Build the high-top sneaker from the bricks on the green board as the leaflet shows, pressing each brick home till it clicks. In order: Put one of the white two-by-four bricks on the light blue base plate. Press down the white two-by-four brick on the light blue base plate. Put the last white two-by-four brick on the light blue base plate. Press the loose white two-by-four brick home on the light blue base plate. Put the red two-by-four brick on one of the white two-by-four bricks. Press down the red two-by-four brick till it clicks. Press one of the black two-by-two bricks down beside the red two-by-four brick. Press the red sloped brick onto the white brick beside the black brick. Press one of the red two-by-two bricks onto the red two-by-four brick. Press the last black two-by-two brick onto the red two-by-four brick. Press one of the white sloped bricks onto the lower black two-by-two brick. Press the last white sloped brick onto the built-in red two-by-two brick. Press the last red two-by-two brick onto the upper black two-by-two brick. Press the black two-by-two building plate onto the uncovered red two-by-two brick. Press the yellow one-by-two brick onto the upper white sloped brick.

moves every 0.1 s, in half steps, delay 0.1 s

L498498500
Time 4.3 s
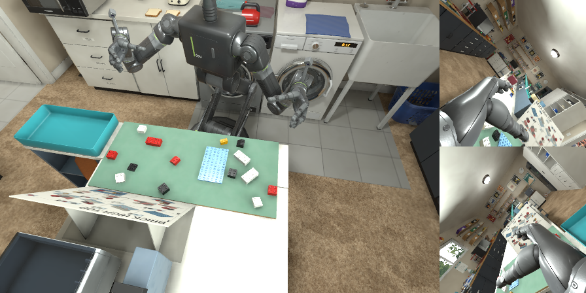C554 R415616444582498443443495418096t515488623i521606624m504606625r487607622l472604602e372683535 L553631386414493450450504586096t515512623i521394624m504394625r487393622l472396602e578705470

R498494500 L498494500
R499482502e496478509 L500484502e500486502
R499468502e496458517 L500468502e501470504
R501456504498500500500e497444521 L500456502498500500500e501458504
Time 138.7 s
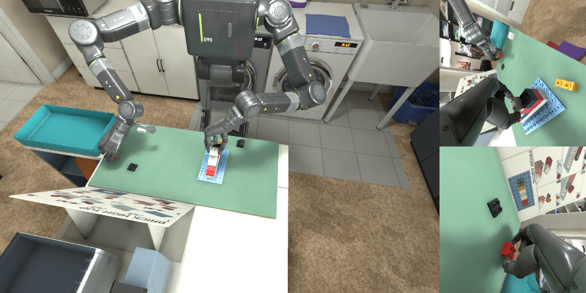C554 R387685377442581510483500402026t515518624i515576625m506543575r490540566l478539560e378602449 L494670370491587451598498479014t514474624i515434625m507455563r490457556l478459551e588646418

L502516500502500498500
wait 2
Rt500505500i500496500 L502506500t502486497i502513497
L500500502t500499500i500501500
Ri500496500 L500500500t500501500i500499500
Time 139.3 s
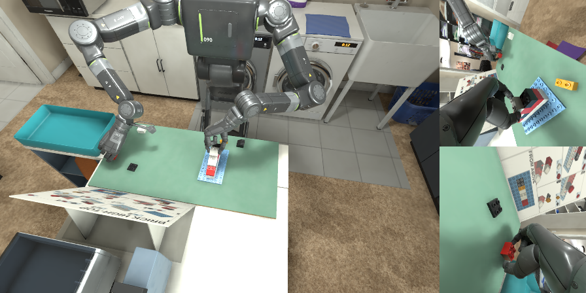C554 R387685377442581510483500402023t515520624i515574625m506543574r490540566l478539560e378602449 L494669370492587451598498479015t514474624i515433625m507455563r490457556l478459551e588646418

Rt500503500i500496500 Lt500501500i500498500
Rt500503500i500496500 L502498502t500501500i500498500
Rt500503500i500496500 L503492504t500502500i500498500
Rt500504500i500496500 L503486504t500508500i500492500m500501504r500502504l500501502
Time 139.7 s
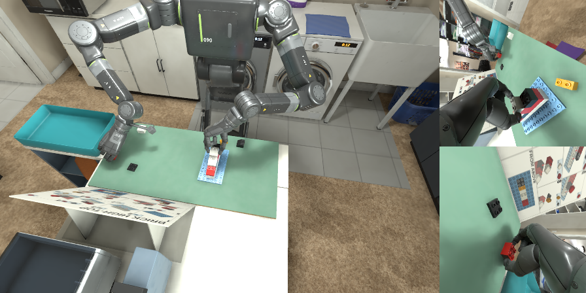C554 R387685377442581511483500402017t515524624i515570625m506543574r490540566l478539560e378602449 L494670370492587452598497479019t514477625i515431625m507455563r490457556l478459551e588646418

Rt500502500i500498500 L505482503t500509500i500491500m500502507r500501503l500502505
Rt500508498i500492498m500500498r500500498l501500498 L515472503t501507500m500501509r500502507
Rt501513496i502486496m500500497r500500497 L530464507500496500500t501503500r500500504
Rt501514496i502485496m500500497l501500497 L553462513500490500500t501500500m500499504r500500504l501500502
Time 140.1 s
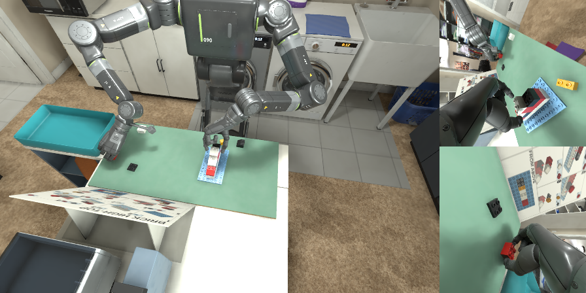C554 R387685377442581510483500402015t515526624i515568625m506543574r490540565l479539559e378602449 L496665371492587452598497479030t515485625i515422625m507457571r490459561l478461556e590643417

Rt501515496i502485496m500500497r500500497l501500497 L572468517500482500500r500500502
R505490503m500500497r500500497 L589476522498476502500m499500502r500500502l500500502
R507484503m500500497l501500498 L602482524498474502500l500500502
R517472503498498500500i502485496m500500497r500500497l500500498 L608492525498472500500r500501502
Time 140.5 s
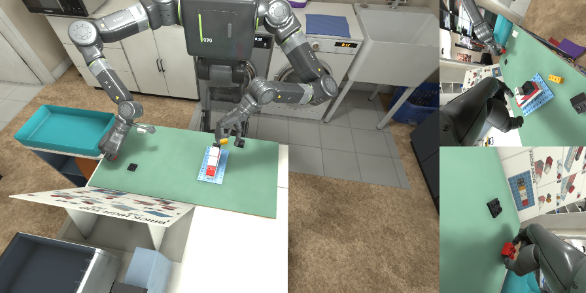C554 R388684377442581510483500402014t515526624i515567625m507543570r490540561l479539556e378601449 L512659374498587450600498493031t515485625i515422625m506457574r490459564l478461558e606639426

R531466502500494500500 L608498525498472500500
R547462502500486500500m500500497r500501497l500500498 L608504525498470502500l500500501
R560464503500478500500e503482495 L608508523498472500500
R570466505500470500500m500500497r500501498l500501498e503478495 L604512524498472500500
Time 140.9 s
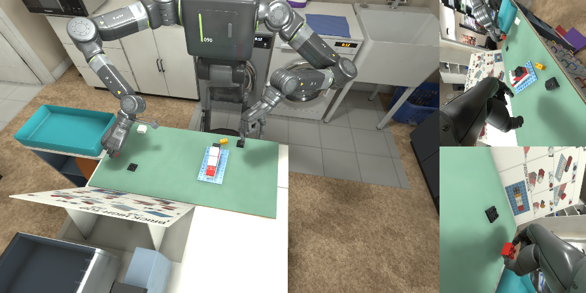C554 R395677377442581506490500401014t515526624i515567625m507543566r490540558l479539553e378598449 L535659379507586450599500514030t515485625i515421625m506457574r490460566l478461559e625627443

R576468506500466500500 L593512522498476500500
R580472506500462500500 L577514519500480500500
R582474505500462500500m500501499r499501499l500501499 L561514513500486500500
R584478505500462500500e512488486 L543514511500492500500
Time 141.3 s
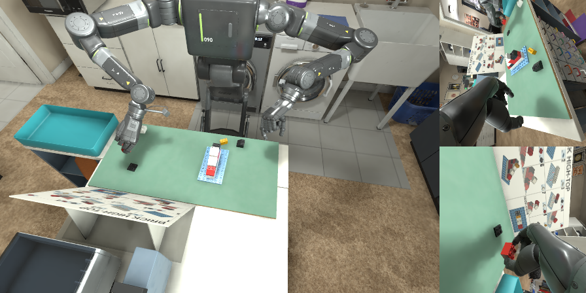C554 R411671377442581491515500401014t515526624i515567625m507543564r490541557l479540552e379595448 L554662383515586451595500530030t515485625i515421625m506457574r490460566l478461560e634606455

R584480505500464500500e515486481 L528512507
R586480505500462500500m500501499r500502499l500501499e518486478 L515510503
R584482505502462500500e515488481
R584482505500462500500e518488478 L500500502
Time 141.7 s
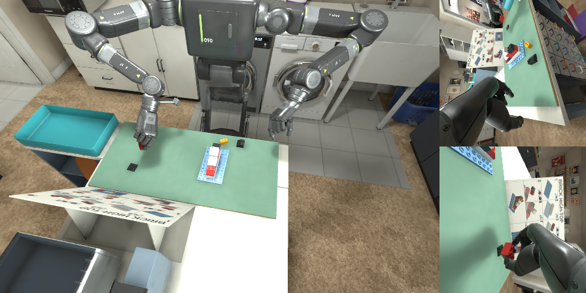C554 R430667378446580476541500409015t515526624i515567625m507545563r490543556l478542551e382593444 L559665384516586451595500532030t515485625i515421625m506457574r490460566l478461560e635599456

R584486505500464498500e522490476
R585488507500462498500e524490475
R584486505500462500500
R584486505500462500500
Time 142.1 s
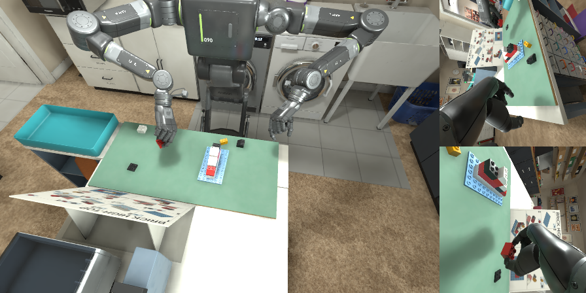C554 R448664378454581462564500423015t515526624i515567625m507545563r490543556l478542550e387590438 L559665384516586451595500532030t515485625i515421625m506457574r490460566l478461560e635599456

R584488505502464498500
R582488503500464498500e530488474
R582490503500462500500e537484471 L498498500
R582492505500462500500e539486470
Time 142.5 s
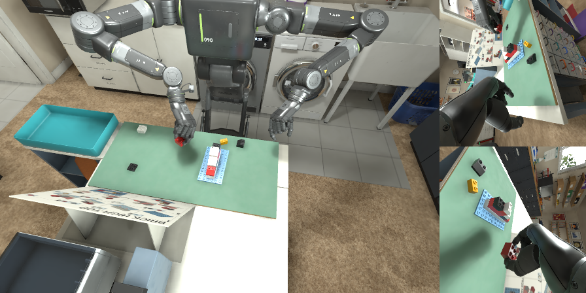C554 R467662378466581451583500444015t515526624i515567625m507545563r490543556l478542550e395588432 L559665384516586451595500532030t515485625i515421625m506457574r490460566l478461560e635600456

R580490504500464498500e540488472
R578494504500464498500
R570496504500468498500
R562498503500474500500
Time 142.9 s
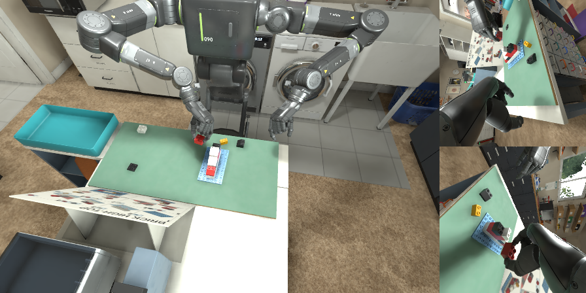C554 R485661378480581444594501467015t515526624i515567625m507545563r490543556l478542550e403586427 L559665384516586451595500532030t515485625i515421625m506457574r490460566l478461560e635600456

R555498502500482500500
R541502503500490498500
R527504503
R513504502500498500500
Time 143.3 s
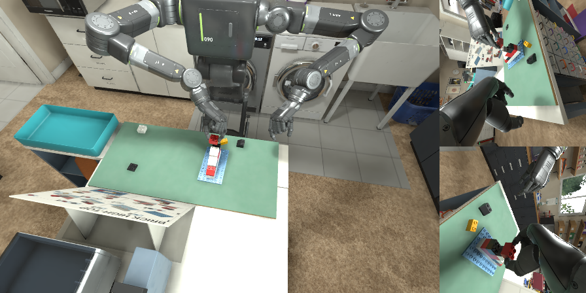C554 R496661379487581443598500478015t515526624i515567625m507545563r490543556l478542550e409587423 L560665384516586451595500532030t515485625i515421625m506457574r490460566l478461560e635600456

R506502501
hold
hold
hold
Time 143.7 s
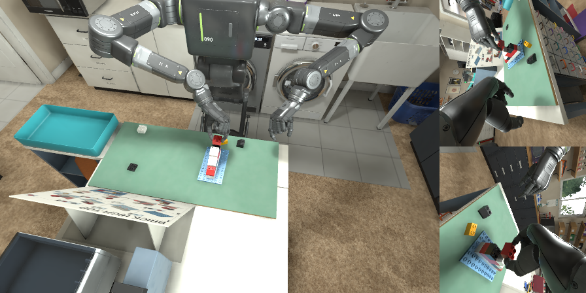C554 R497662378487581443598501479015t515526624i515567625m507545563r490543556l478542550e410587422 L559665384516586451595500532030t515485625i515421625m506457574r490460566l478461560e635600456

hold
R496498503
R494500503 L496498501
R494500501
L496498501
hold
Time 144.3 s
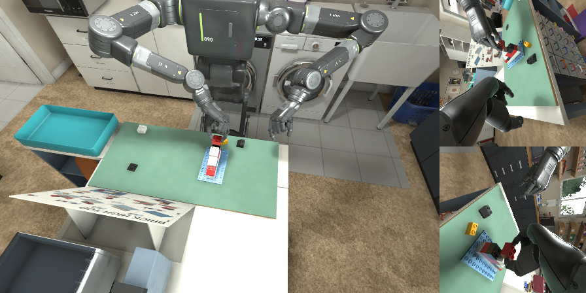C554 R497662379487581443598501479015t515526624i515567625m507545563r490543556l478542550e410587423 L559665384516586451595500532030t515485625i515421625m506457574r490460566l478461560e635600456

R498498502
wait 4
R494508501502498498500
R492518499
R492522499500498498500
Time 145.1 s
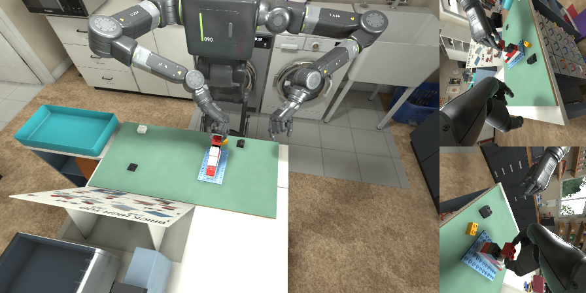C554 R496663379488581443598500479015t515526624i515567625m507545563r490543556l478542550e409589423 L559665384516586451595500532030t515485625i515421625m506457574r490460566l478461560e635600456

R496520499500498498500e504512497
R498514498e506506497
R500508498e506504497
R498506500e500512500
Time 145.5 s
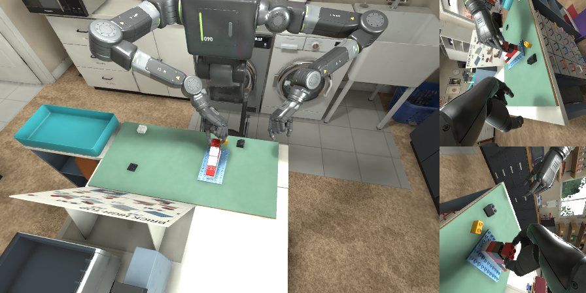C554 R496667378489581443598499480015t515526624i515567625m507545563r490543556l478542550e409591423 L559665384516586451595500532030t515485625i515421625m506457574r490460566l478461560e635600456

R498504500e498510500
Re500506500
hold
R498500500
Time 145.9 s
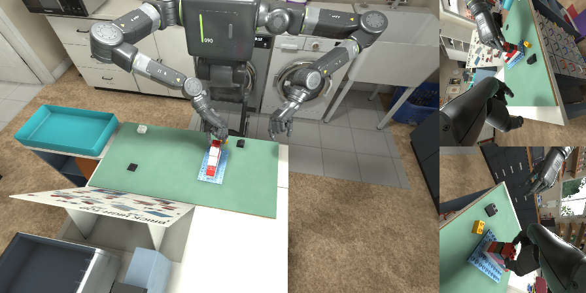C554 R496668378489581443598499480015t515526624i515567625m507545563r490543556l478542550e409592423 L559665384516586451595500532030t515485625i515421625m506457574r490460566l478461560e635601456

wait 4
R498504500t501522494i503478493
R498508502t502524493i504476492
R498514502t502525492
R498518500500502498500
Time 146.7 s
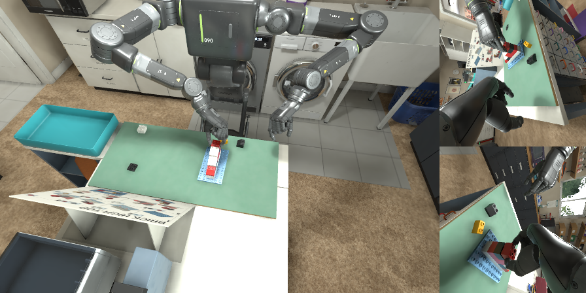C554 R496669378489581443598499480015t514527624i515567625m507545563r490543556l478542550e408593423 L559665384516586451595500532030t515485625i515421625m506457574r490460566l478461560e635601456

R496520501499500496500t504524492i504475491
R496518501501500496500
hold
hold
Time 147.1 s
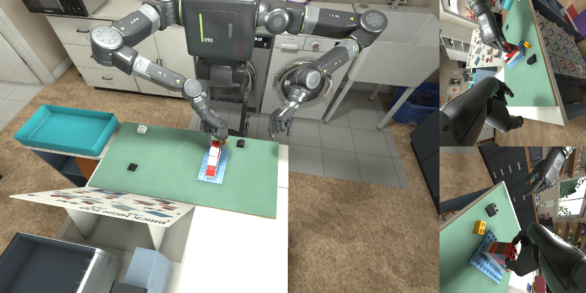C554 R496670378491581442598496479014t513527623i517567625m507545563r490543556l478542550e407596423 L559665384516586451595500532030t515485625i515421625m506457574r490460566l478461560e635600456

R498516500503498506500
R500516500504498509500
Rt506524492i502476491
R498516500503500504500
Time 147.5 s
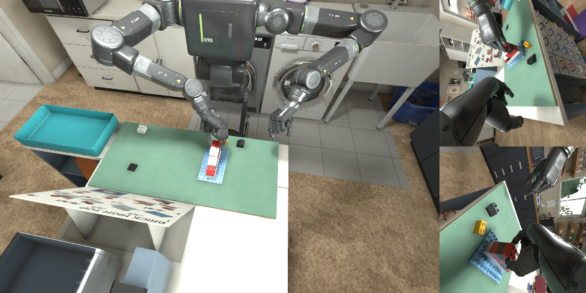C554 R496670378488581442598500479015t513526623i517566625m507545563r490543556l478542550e409594422 L559665384516586451595500532030t515485625i515421625m506457574r490460566l478461560e635600456

hold
hold
Rt508525492i504478492
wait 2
R496508499t504513497i502488497
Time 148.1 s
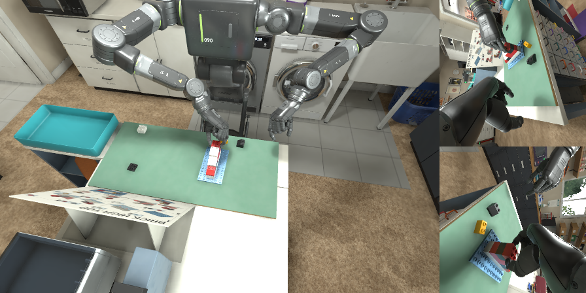C554 R496670378487581442598501479015t513526623i515566624m507545563r490543556l478542550e410594422 L559665384516586451595500532030t515485625i515421625m506457574r490460566l478461560e635600456

R496502499t499500500i500500501
Rt500499500i500501500
Rt500498500i500501500
R496500499t500498500i500501499
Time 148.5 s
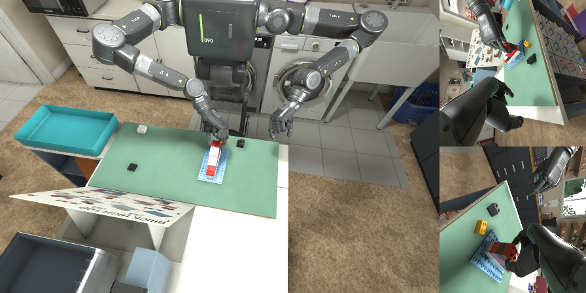C554 R496670378487581443598501480018t512524624i515568625m507545563r490543556l478542550e410593422 L559665384516586451595500532030t515485625i515421625m506457574r490460566l478461560e635601456

R496494501t500498500i500502500
R496488501t501492500i500509500m500499504r500498504l500499503
R496480501i501511500m500499506r500499503
R490468500502502500500t502494500i500507500r500498507l501498506
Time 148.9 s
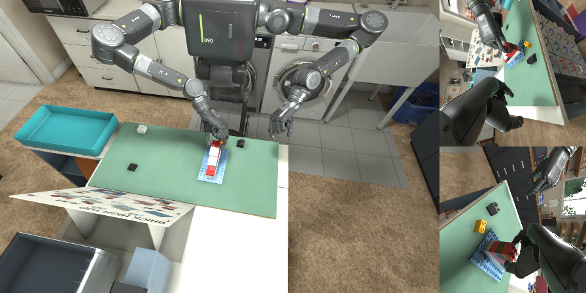C554 R495668378487581443598501479027t513518624i515576625m507544566r490542558l478541553e409592422 L559665384516586451595500532030t515485625i515421625m506457574r490460566l478461560e635601456

R481460497506506499500t502498501m500500506r500500504l501499503e494450509
R471460495512514498500m500500506r500500504l501498504e492446512
R464468494515522495500r500500502l501499503e488452514
R457474489517526493500r500500502e486464515
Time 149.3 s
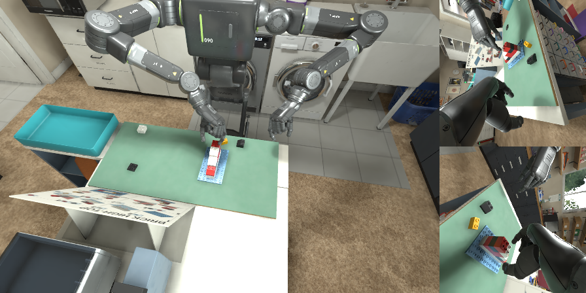C554 R490661377484585450596501470031t515516625i515578625m507544573r490542563l479539557e407582425 L559665384516586451595500532030t515485625i515421625m506457574r490460566l478461560e635600456

R451482489521530492500r500500502l500500502
R445484488521530490500r500500501
R443492488521532490500r500499501
R443496488520532488500r500499501
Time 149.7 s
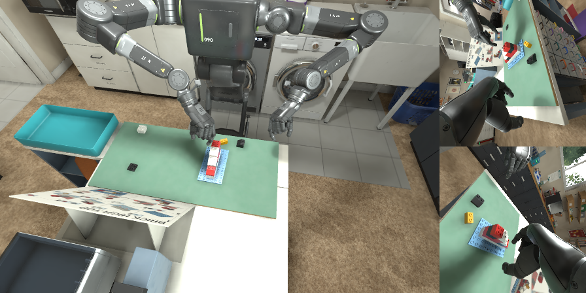C554 R479659375481593468587501450031t515516625i515578625m507544574r490541565l478539559e402577429 L559665384516586451595500532030t515485625i515421625m506457574r490460566l478461560e635601456

R445496488520532488500
R443500490520530486500
R443502488518530485500
R441504488517532483500e471504521
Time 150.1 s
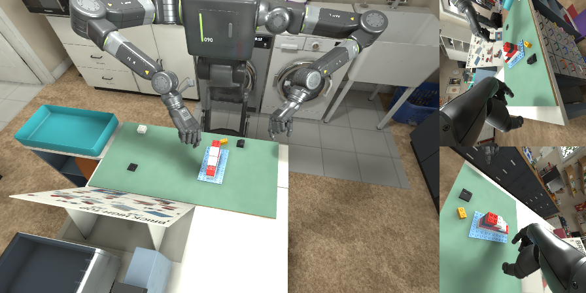C554 R468659373485598485573501432031t515516625i515578625m507544574r490541566l478539559e396577433 L559665384516586451595500532030t515485625i515421625m506457574r490460566l478461560e635600456

R441506488515532483500e473504521
R441506490515530483500
R441508490515530481500
R441510490513532479500
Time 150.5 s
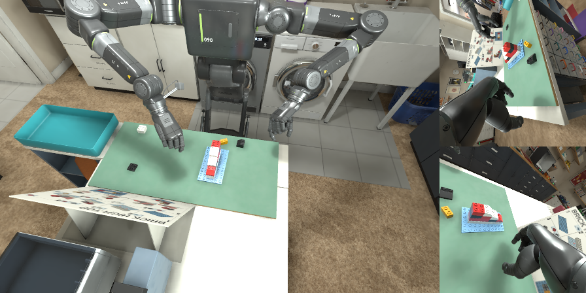C554 R456661371497600499556501417031t515516625i515578625m507544574r490541566l478539559e390579438 L559665384516586451595500532030t515485625i515421625m506457574r490460566l478461560e635600456

R441512490511532480500
R441512490511532480500
R439512491509532480500
R442512492506530479500e474516527
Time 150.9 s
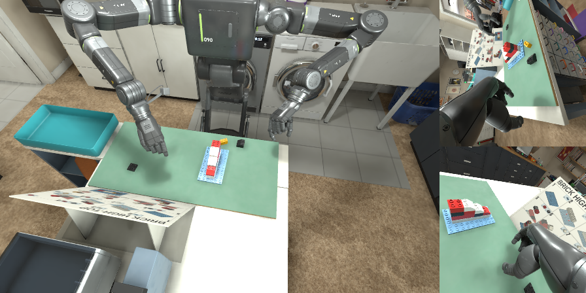C554 R444664369512599506535501406031t515516625i515578625m507544574r490541566l478539559e383584444 L559665384516586451595500532030t515485625i515421625m506457574r490460566l478461560e635600456

R442514492506532477500e473522529
R442514492506532477500e475524529
R442516494504530477500e477522529
R442518494502532477500e477522531
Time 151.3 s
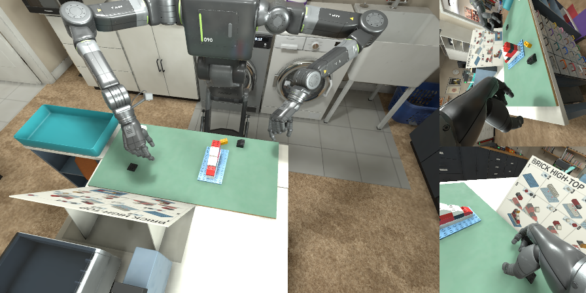C554 R433667367530595505514501401031t515516625i515578625m507544574r490541566l478539559e378589450 L559665384516586451595500532030t515485625i515421625m506457574r490460566l478461560e635600456

R442518494502532477500
R444520494500532476500
R446518494498530476500
R448520495496530478500
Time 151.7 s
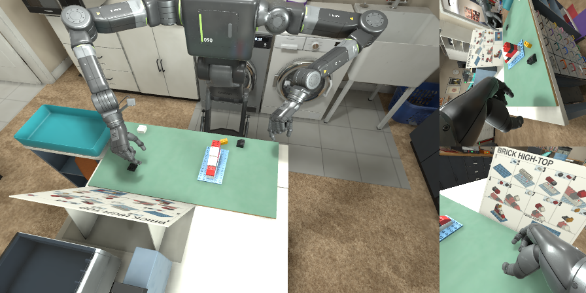C554 R422671365547588496490500400031t515516625i515578625m507544574r490541566l478539559e374595456 L559665384516586451595500532030t515485625i515421625m506457574r490460566l478461560e635600456

R453520496496528480500
R455520498497522484500e488532525
R459518497498518488500
R467518496497512492500
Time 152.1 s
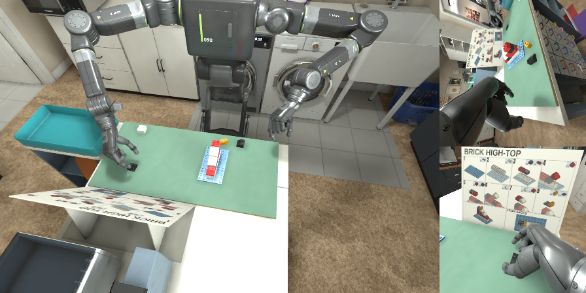C554 R413675364555582485474501404031t515516625i515578625m507544574r490541566l478539559e371600461 L559665384516586451595500532030t515485625i515421625m506457574r490460566l478461560e635600456

R477514496
R486512499500502498500
R494506499
hold
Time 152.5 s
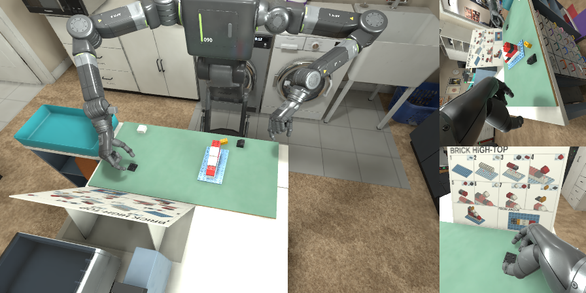C554 R409678363557581483471500404031t515516625i515578625m507544574r490541566l478539559e371604462 L559665384516586451595500532030t515485625i515421625m506457574r490460566l478461560e635600456

hold
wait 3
R502498500
hold
hold
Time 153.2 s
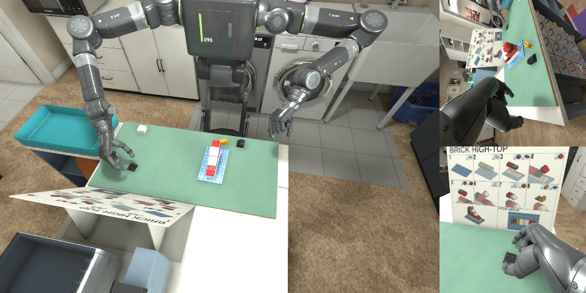C554 R410678363557581483471500404031t515516625i515578625m507544574r490541566l478539559e371604462 L559665384516586451595500532030t515485625i515421625m506457574r490460566l478461560e635600456

hold
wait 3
R501510504500498500500t500502500i500499501
R501522504t501507499i501493500m500500499r500500499l501500499
R501530504t500502500i500498500m500500501r500500501l501500500
